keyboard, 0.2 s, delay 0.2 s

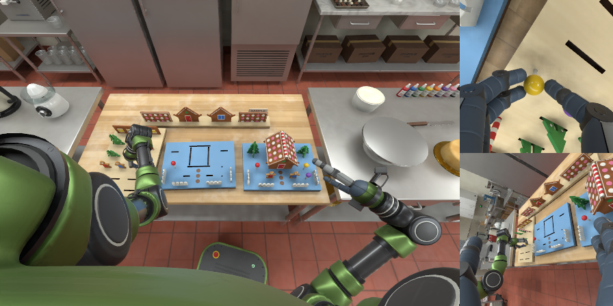R 285 526 253, -57 36 74, 60 80 7, 126, tips 0 -75 146, 12 74 147, -12 74 147. L -440 880 452, -1 100 0, -88 -1 -47, 20, tips 0 18 145, 12 -20 146, -12 -19 146. Base. Camera 1795, 0 86 51, 100 0 0

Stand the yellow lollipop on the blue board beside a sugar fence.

L> d1 f1 x18 thumb 0 -10 -4 index 0 3 -2 middle 0 2 -2
